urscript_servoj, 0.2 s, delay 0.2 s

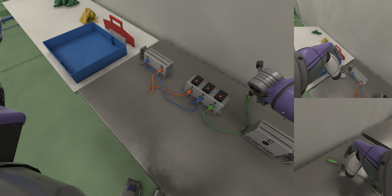R joints 75 46 -82 77 -148 78 -39, 573 -371 57, 38 5 -92, 0 -100 -5, 15, tips 17 26 106, 17 68 108, 6 43 74, -10 40 66. L joints 47 53 13 123 60 -93 74, 473 313 424, 40 -58 -71, -82 -57 0, 14, tips 17 -27 106, 17 -68 108, 7 -44 75, -10 -40 66. Torso joints 503. Base. Head 16 57. Camera 111 19 564, 52 15 -84, 28 -96 0
servoj([1.3097, 0.8007, -1.4340, 1.3358, -2.5897, 1.3592, -0.6753]) # right
rq_move(216) # right
set_thumb([0.017, 0.026, 0.106]) # right
set_index([0.017, 0.068, 0.108]) # right
set_middle([0.006, 0.043, 0.074]) # right
set_ring([-0.010, 0.040, 0.066]) # right
servoj([0.8164, 0.9258, 0.2248, 2.1452, 1.0505, -1.6309, 1.2885]) # left
rq_move(217) # left
set_thumb([0.017, -0.027, 0.106]) # left
set_index([0.017, -0.068, 0.108]) # left
set_middle([0.007, -0.044, 0.075]) # left
set_ring([-0.010, -0.040, 0.066]) # left
set_torso([0.503])
set_base([0.000, 0.000, 0.0000])
set_head([0.2801, 0.9934])

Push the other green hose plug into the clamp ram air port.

servoj([1.3024, 0.7566, -1.4624, 1.2240, -2.6286, 1.2943, -0.7230]) # right
rq_move(215) # right
set_thumb([0.017, 0.025, 0.106]) # right
set_ring([-0.010, 0.041, 0.065]) # right
servoj([0.8156, 0.9253, 0.2255, 2.1446, 1.0511, -1.6302, 1.2877]) # left
rq_move(216) # left
set_thumb([0.017, -0.026, 0.107]) # left
set_ring([-0.010, -0.041, 0.066]) # left
